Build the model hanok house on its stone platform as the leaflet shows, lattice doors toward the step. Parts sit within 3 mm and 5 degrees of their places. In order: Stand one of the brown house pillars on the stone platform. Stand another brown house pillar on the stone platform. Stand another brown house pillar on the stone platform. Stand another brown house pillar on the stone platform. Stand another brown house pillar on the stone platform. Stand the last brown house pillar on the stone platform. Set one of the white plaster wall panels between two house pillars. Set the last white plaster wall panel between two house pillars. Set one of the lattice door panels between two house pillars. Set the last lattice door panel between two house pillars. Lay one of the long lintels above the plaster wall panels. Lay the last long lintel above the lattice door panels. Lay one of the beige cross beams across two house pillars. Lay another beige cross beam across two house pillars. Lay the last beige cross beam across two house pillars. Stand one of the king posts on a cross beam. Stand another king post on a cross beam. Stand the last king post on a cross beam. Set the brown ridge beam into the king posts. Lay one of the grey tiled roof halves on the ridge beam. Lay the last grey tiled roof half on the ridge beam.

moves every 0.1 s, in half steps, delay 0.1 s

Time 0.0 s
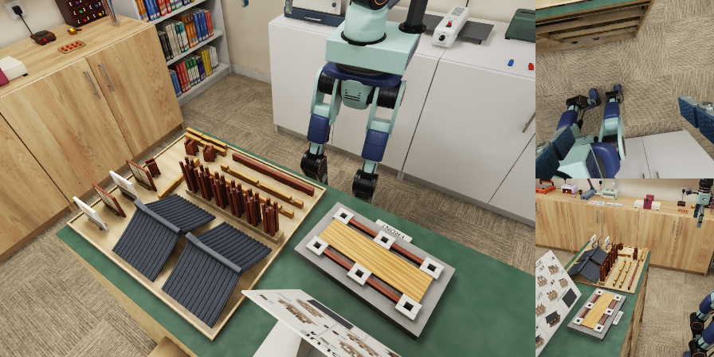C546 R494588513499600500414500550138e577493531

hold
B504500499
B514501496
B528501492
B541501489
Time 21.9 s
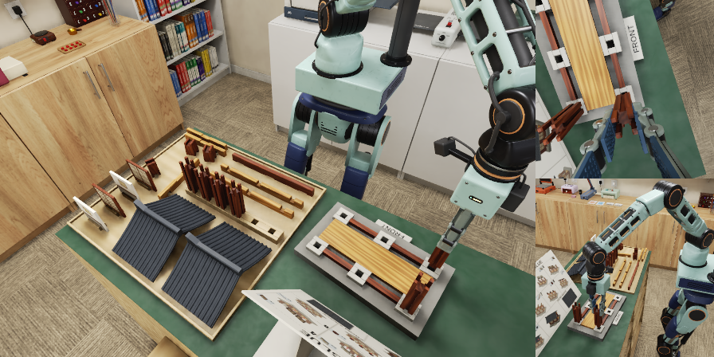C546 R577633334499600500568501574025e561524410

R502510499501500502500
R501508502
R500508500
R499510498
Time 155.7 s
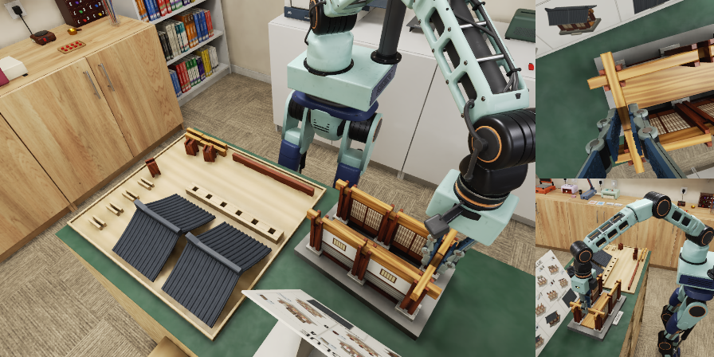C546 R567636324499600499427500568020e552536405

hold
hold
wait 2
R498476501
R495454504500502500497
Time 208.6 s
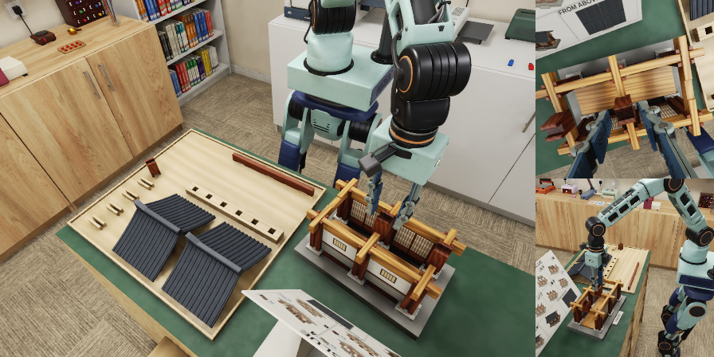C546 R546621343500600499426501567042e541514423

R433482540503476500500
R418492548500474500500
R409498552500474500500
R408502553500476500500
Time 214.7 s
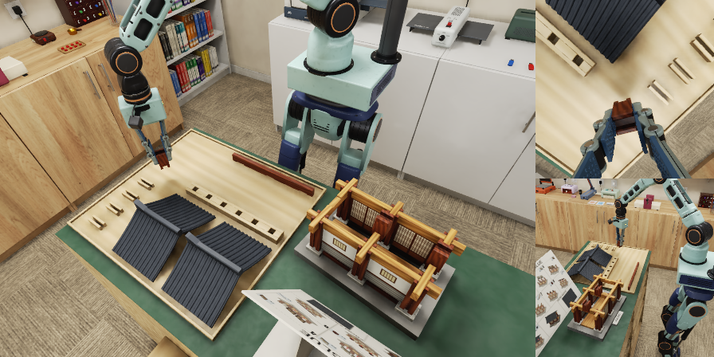C546 R418645418499600500406499465025e479522454

R593464451500528497500
R592466452500526497500
R593468451502524499500
R593470451502524499500
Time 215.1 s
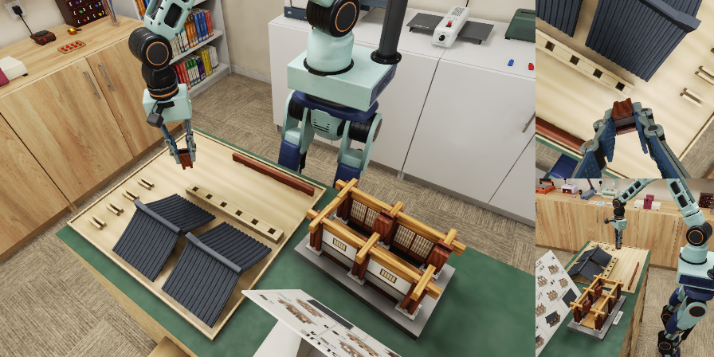C546 R439637407499600500401499486025e493512450

R595472450500526497500
R595472450500526497500
R595474450499524498500
R595474450500524500500
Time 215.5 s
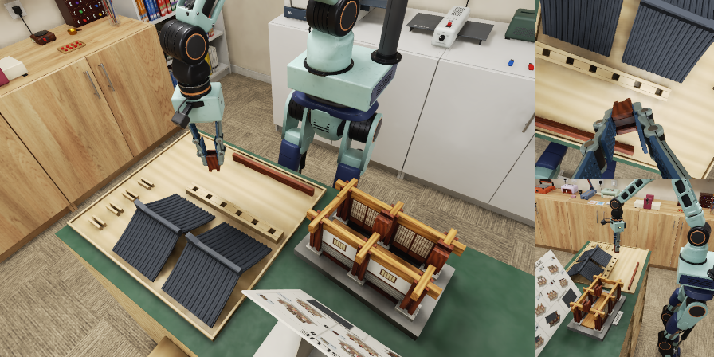C546 R459630396499600500400499505025e506506447

R593476451502526499500
R595478450500526497500
R595480450499526498500
R595482450500526500500
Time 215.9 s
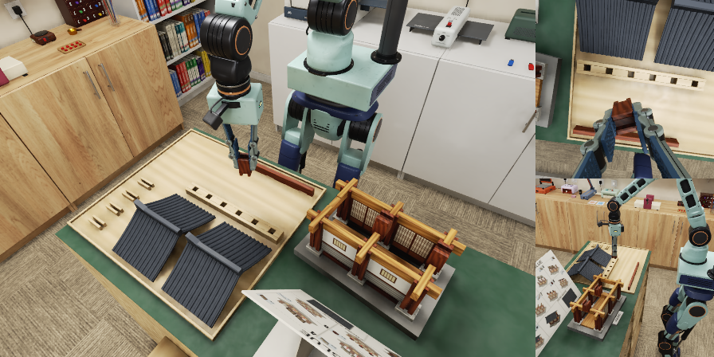C546 R480625385499600500403499524025e517503446

R596482449500526500500
R596484449499528498500
R596488449499528498500
R595492450500530500500
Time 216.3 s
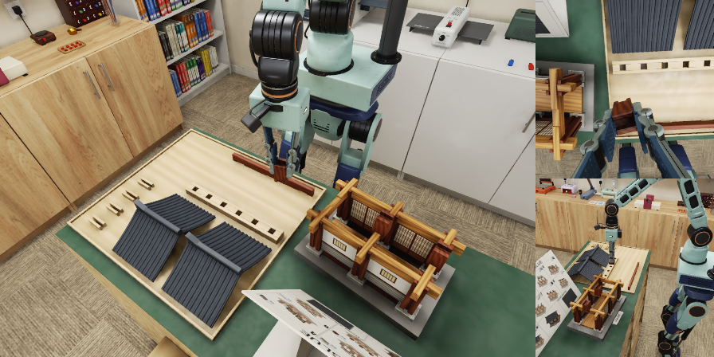C546 R501621374499600500410499543025e525502444

R592498452500530500500
R582504457499530498500
R561516468499524498500
R537522480499516498500
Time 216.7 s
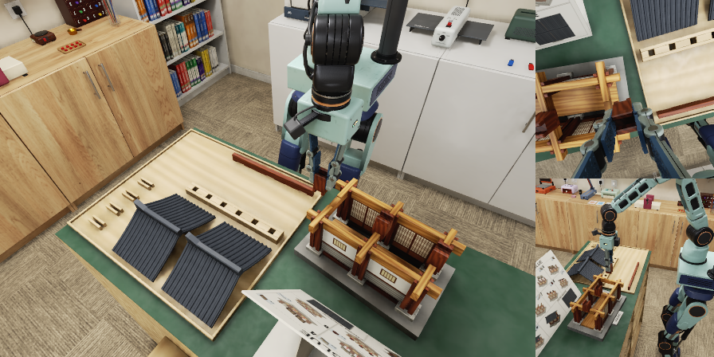C546 R521621364499600500422499562025e532504438

R517516490
hold
hold
hold
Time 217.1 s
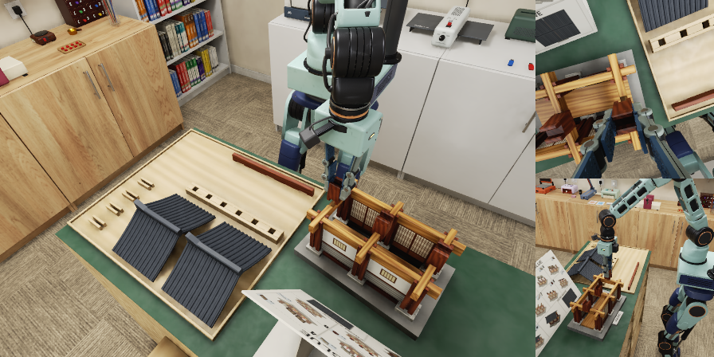C546 R527624361499600499426500567025e534506435

R500502500
R500504500
R498508501
R498510501
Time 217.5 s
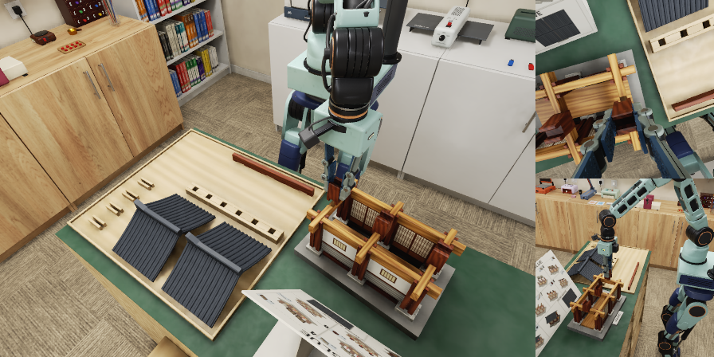C546 R527624361500600499426500567025e534506435

R500510500
R500508500
R500508500
R500508500
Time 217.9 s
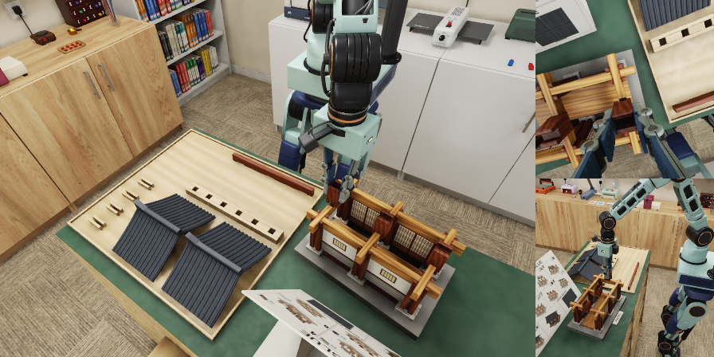C546 R526626361500600499426500567025e534507434

R500510500
R500510500
R500508500
R501508502
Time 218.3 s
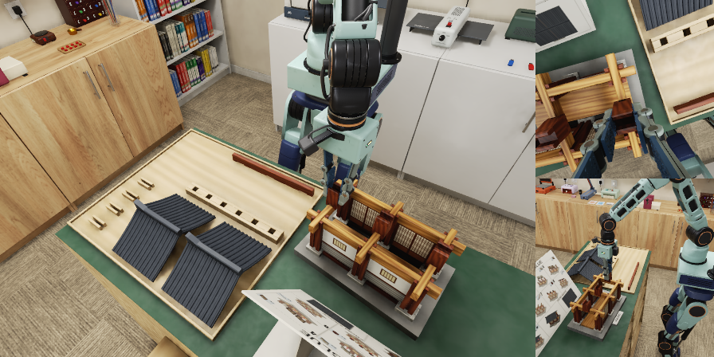C546 R526628361500600499426500567025e534507433

R501508502
R500506500
hold
R500502500
